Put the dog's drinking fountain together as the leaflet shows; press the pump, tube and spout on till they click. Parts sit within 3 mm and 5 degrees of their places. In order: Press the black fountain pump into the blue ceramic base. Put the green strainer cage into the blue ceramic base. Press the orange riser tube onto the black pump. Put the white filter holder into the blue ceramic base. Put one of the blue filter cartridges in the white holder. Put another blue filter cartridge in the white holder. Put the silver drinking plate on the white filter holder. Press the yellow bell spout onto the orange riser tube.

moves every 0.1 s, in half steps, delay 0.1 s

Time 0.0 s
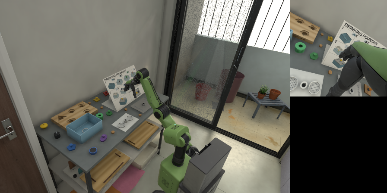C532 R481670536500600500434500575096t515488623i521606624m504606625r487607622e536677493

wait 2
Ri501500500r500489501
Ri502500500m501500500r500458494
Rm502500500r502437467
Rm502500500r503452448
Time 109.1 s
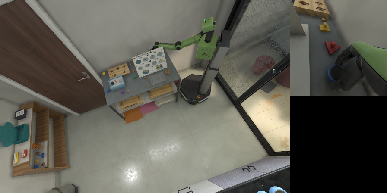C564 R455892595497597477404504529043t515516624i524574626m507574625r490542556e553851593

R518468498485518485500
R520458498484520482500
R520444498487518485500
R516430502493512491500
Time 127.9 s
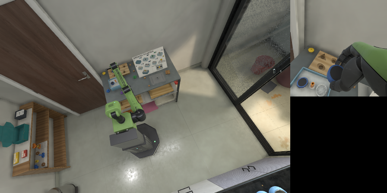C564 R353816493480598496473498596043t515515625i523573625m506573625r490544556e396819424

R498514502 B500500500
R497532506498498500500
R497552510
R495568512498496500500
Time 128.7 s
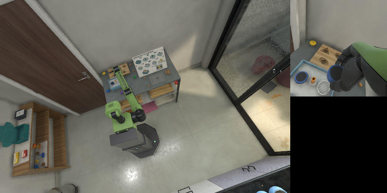C564 R351843497481598493469501595043t515515625i523573625m506573625r490544556e397834422

R497598508500498500500
R495596506500496500500
R494582503
R494566501
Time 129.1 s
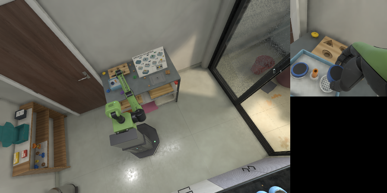C564 R350863498481598492467501594043t515515625i523573625m506573625r490544556e398845419

R496546500502498500500
R496530498
R498514498
hold
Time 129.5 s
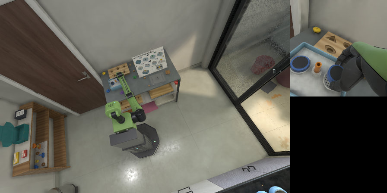C564 R350871498481598493466501594043t515515625i523573625m506573625r490544556e398848417

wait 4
R502498500
hold
hold
hold
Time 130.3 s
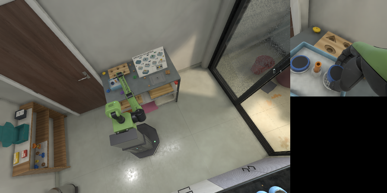C564 R350871498481598493466500594043t515515625i523573625m506573625r490544556e398848417

R498514500
R498528502
R500532500
R500526500500500500500
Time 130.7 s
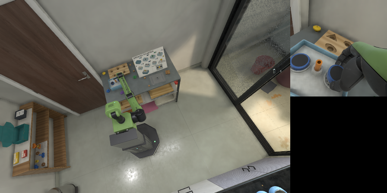C564 R350875498481598493466501594043t515515625i523573625m506573625r490544556e399850416

R500518500
R500512500
R500512500
R500510500
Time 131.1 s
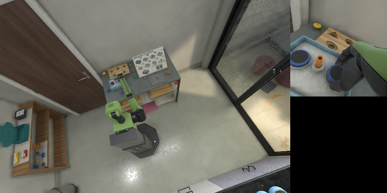C564 R350879498481598493466501594043t515515625i523573625m506573625r490544556e399851416

hold
hold
R500506500
Rt501518497i500491498m500492498
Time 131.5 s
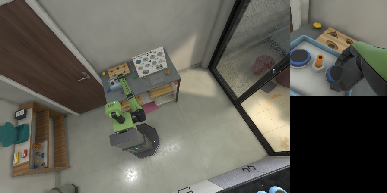C564 R350879498481598493466500594043t515515625i523573625m506573625r490544556e399852416

Rt500506500i500497500m500497500
Rt500499500i500501500m500501500
Rt500498500i499503500m500503500
Rt500498500i499504500m500504501
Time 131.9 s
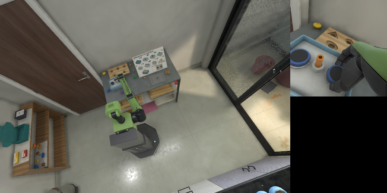C564 R350879498481598493466500594047t515512625i523574625m506574624r490544556e399852416

Rt500497500i500504500m500505501
Rt500495499i500508500m500511501r500498504
Rt500498500i501506500r500497506
Rt500501500m500504500r500497507
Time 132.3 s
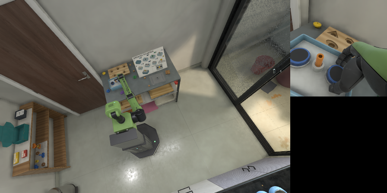C564 R350880498481598493466501594060t515508624i523582625m506583625r490541560e399852416

Rr500499505
R500498500i500501500r500500504
R500484500
R502470500i500499500
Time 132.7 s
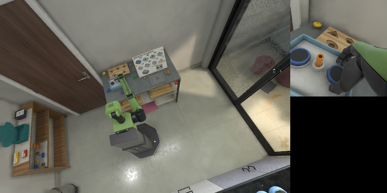C564 R350878498481598493466501594058t515510625i524583625m506584625r490540565e399851416

R516462503500506500500t501506500i500497500m500497500
R535464511498512502500t500502500i500498500m500498500
R563474518498520502500t501508500i500496500m500496500r500500499
R584484522500526504500t500499500i500501500m500499500r500500501
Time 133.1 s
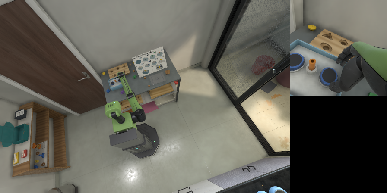C564 R357871501480598493474501597052t515514625i524580625m506581625r490540565e402851418

R598494523500528504500i500501500r500500501
R602498522500528502500m500501500
R605502518500528500500
R605504516500528500500
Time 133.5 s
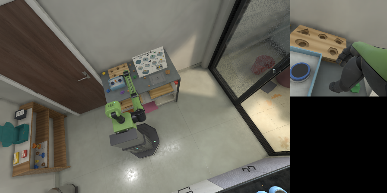C564 R379870506477597499496500600053t515512625i524581625m506581625r490540566e413856420

R605506512500526498500
R606506510500524496500
R606508506501522494500
R606508504503522494500
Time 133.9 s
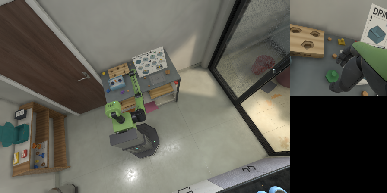C564 R402872508479598503515500599054t515512625i524581625m506581625r490540566e425860420

R604510502503520492500
R604510500501520492500
R605510498501518490500
R605510496499516488500
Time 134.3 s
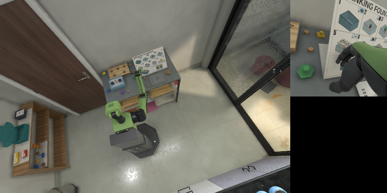C564 R425874509486599508529497596054t515512625i524581625m506581625r490540566e438863419

R603514494499516488500
R603514492497516488500
R603514490495514487500
R604514488495514485500
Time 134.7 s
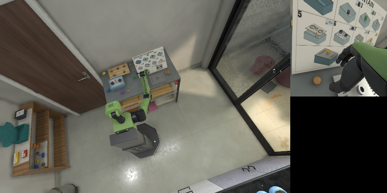C564 R447877508496600507540496592054t515512625i524581625m506581625r490540566e450863417

R602516485493512485500
R598516485493512487500
R586514484493512489500
R570512484493510491500
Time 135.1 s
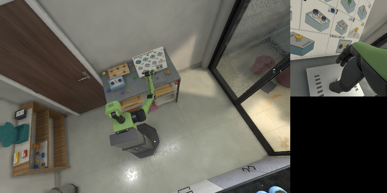C564 R469880505506600502548496588054t515512625i524581625m506581625r490540566e461862415

R549508489495506493500
R531504493496504496500
R516502496
hold
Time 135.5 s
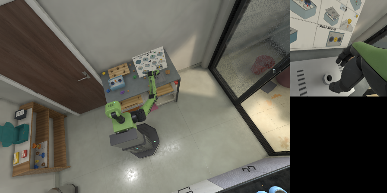C564 R476882504509600499551497586054t515512625i524581625m506581625r490540566e464861414

hold
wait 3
R498500498
R498500496
hold
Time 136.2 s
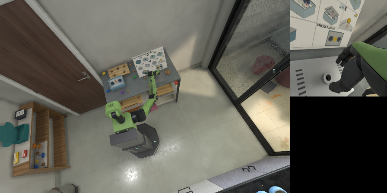C564 R476882503509600499551497586054t515512625i524581625m506581625r490540566e464862414

hold
hold
R500516500
R500532500
R500544500500498500500
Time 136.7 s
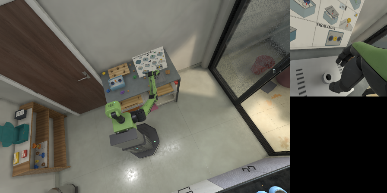C564 R476884503509600498551497586054t515512625i524581625m506581625r490540566e464863413

R500544500t500504500i500496500m500496500
R500538500500498500500t500505500i500495500m500495500
R500528500t500505500i500495500m500495500
R500516500t500501500i500499500m500499500
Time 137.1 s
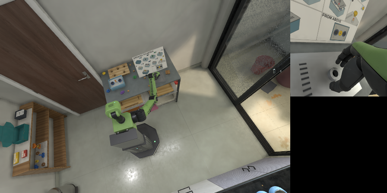C564 R477893503509600498550497587046t515516625i524577625m506577625r490540566e464866411

Rt500507499i500496500m500496499r500500499
Rt500502500i500498500m500498500
Rt500506499i500496499m500496499
Rt500502500i500497500m500498500
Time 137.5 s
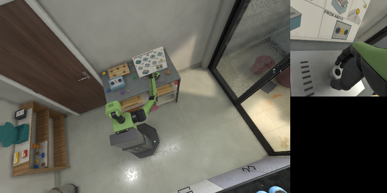C564 R477894503509600499549497587035t515522624i524572625m506573625r490540566e464866411

Rt500504500i500496500m500496500r500500501
Ri500496501m500496501
Rt500503500i500496500m500496500
Rt500504500i500495500m500495500
Rt500503499i500497499m500498499
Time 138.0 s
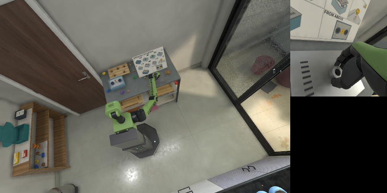C564 R477894503509600499549497587028t515524624i524568626m506568626r490540566e464866411

Rt501513497i499493498m500494498r500500497
Rt502522493i498489497m500490496
Rt502525492i498488497m499489496r500500497
Ri498487496m499489496r500500497
Rr500500497
Rr500500497
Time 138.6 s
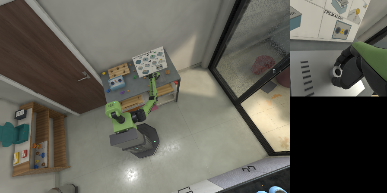C564 R477894503509600499549497587025t515527624i523567625m505567625r490540562e464866411

Rm500489496r500501497
hold
R500496500t503527491i498486496m500487495r500501497
R500484500t503529490i498485496
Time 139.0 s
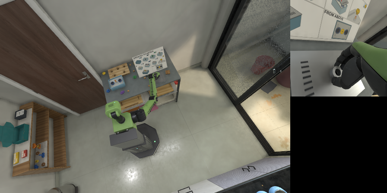C564 R477894503509600499549497587025t515526624i523567625m505567625r490541558e464866411

R498468500i498484495r500501498
R490454497t503529489m500486494
R478444496500496500500
R456440494500488498500
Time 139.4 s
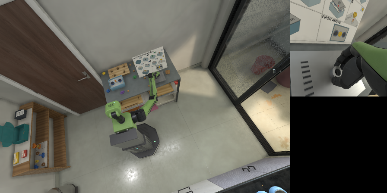C564 R475887503509600499549497587025t515527624i523567625m506567625r490542556e464864413

R435440490498482498500
R421440485498478500500
R413440482500476500500
R414442480500476500500
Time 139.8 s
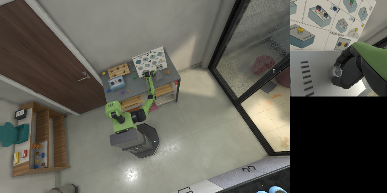C564 R461874500510599500536496593025t515527624i523567625m506567625r490543556e457864415

R416444478498476502500
R416442478500476502500
R420444478500478502500
R432450479500480502500
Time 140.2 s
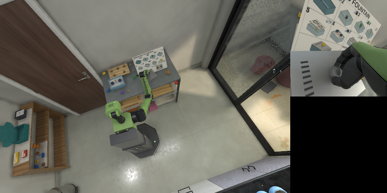C564 R443862495510600502519496598025t515527624i523567625m506567625r490543556e448863418

R443458483502482502500
R459472486502488502500
R473482491500492502500
R484490497
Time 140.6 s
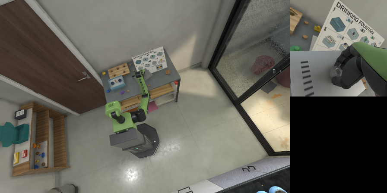C564 R433855491508600504508496600025t515527624i523567625m506567625r490543556e442862419

R494496497
hold
hold
hold
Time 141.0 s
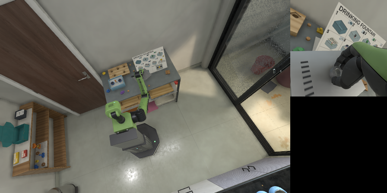C564 R431854491508600503507496600025t515527624i523567625m506567625r490543556e441862420

R500498500
hold
R502498502
Rt502529489m500486495r500501500
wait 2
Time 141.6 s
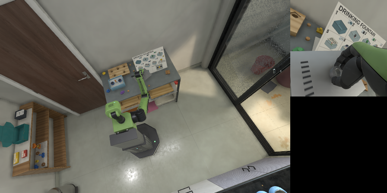C564 R431854491508600503507496600025t515527624i523567625m506567625r490543556e441861420

B500500499
B499500495
B499500489
B498500483
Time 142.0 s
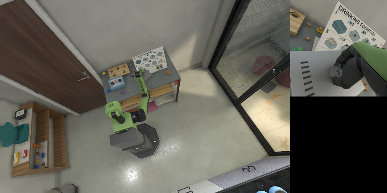C564 R433854491508600503508496600025t515527624i523567625m506567625r490543556e443861419

B497500477
R502498498 B497500471
B497500466
B496500462
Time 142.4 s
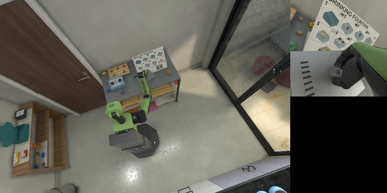C564 R446854487508600503515496599025t515527624i523567625m506567625r490543556e451861414

B495500457
B494500451
B494500446
R500498498500500500500 B493500442
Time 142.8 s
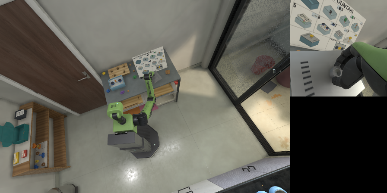C564 R469854477509600501529496596025t515527624i523567625m506567625r490543556e464861403

R500498498 B493500439
B492500435
B492500431
B492501427
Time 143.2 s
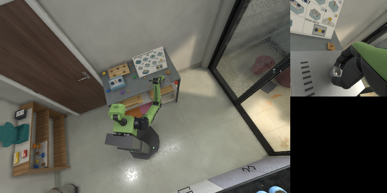C564 R497854457509600500546496589025t515527624i523567625m506567625r490543556e479861385

R500498498 B491501424
B491501422
R500496498 B491501420
B491501418
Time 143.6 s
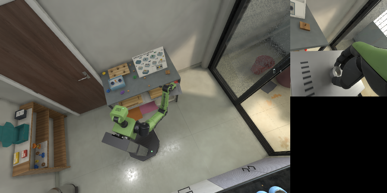C564 R527854427508600498566496575025t515527624i523567625m506567625r490543556e493861361

B490501417
B490501415
B490501415
R498498498 B490501414
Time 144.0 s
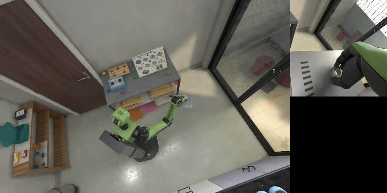C564 R548854393508600496581496559025t515527624i523567625m506567625r490543556e499861339

B490501415
B491501415
B491501416
B490501417
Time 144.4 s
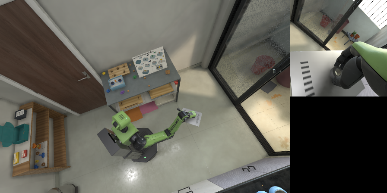C564 R561854348506600494593496536025t515527624i523567625m506567625r490543556e501861309

Rt504529490m500486494 B490501419
B491501421
B492501424
B492501427
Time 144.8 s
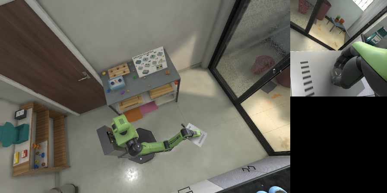C564 R563854297504600492600496509025t515527624i523567625m506567625r490543556e492861274

B492501430
B492501433
B493501437
R500498502 B493501441
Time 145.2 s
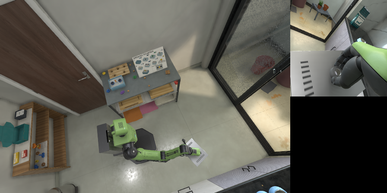C564 R554854260503600492599496488025t515527624i523567625m506567625r490543556e481862252

B494501445
B494501449
B495501454
B495501459
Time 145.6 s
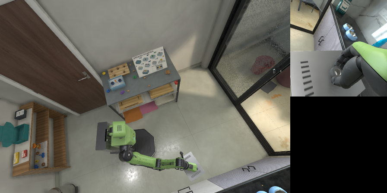C564 R543854233501600491596496471025t515527624i523567625m506567625r490543556e469861238

B496500464
R500498502 B497500469
B498500474
B498500480
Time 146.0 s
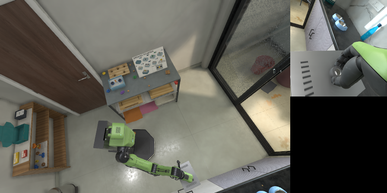C564 R533854217501600491592496462025t515527624i523567625m506567625r490543556e461862230

B498500485
R500498502 B499500491
hold
hold
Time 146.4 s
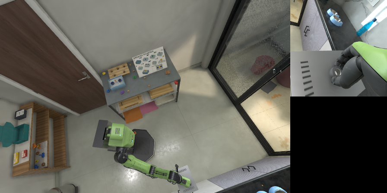C564 R529854211500600491591496458025t515527624i523567625m506567625r490543556e459862228

hold
hold
hold
B498500500
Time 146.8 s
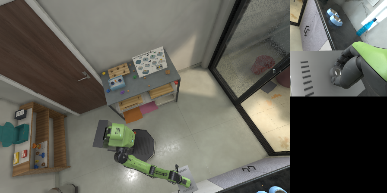C564 R529854211500600491591496458025t515527624i523567625m506567625r490543556e459862228

B494500501
B488500502
B482500504
B476500505
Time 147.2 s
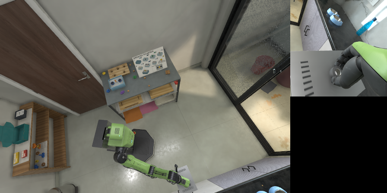C564 R526855212500600491591496458025t515527624i523567625m506567625r490543556e454862228

B471500507
B465500508
B460499508
Rt502529489 B455499508
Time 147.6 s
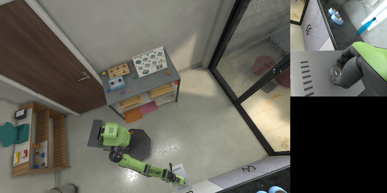C564 R514855215500600491591496460025t515527624i523567625m506567625r490543556e441861231

B450499507
B446500507
B442499508
B439499510
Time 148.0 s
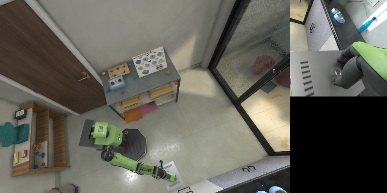C564 R493854221500600491592496462025t515527624i524567625m506567625r490543556e419861235

B436499509
B433499508
B430499510
B429499510
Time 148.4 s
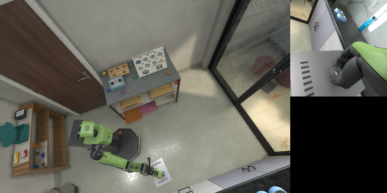C564 R467854227501600491594496465025t515527624i524567625m506567625r490543556e392862239

B428499510
B427499510
B427499510
B427499510
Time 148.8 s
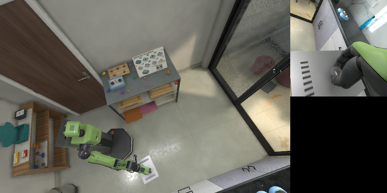C564 R438854233501600491595496468025t515527624i524567625m506567625r490543556e362862242

B428499510
B429499510
B431499510
B433499510
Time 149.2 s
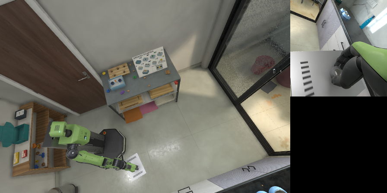C564 R408854238501600492596496471025t515527624i524567625m506567625r490543556e333862245

B436500509
B439500508
B443500509
B446499509
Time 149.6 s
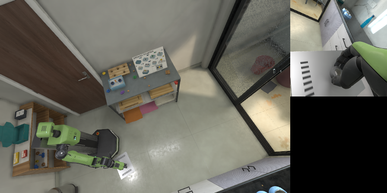C564 R382854241502600492596496474025t515527624i524567625m506567625r490543556e308862246

B450500508
B455500506
B460500506
B465500506
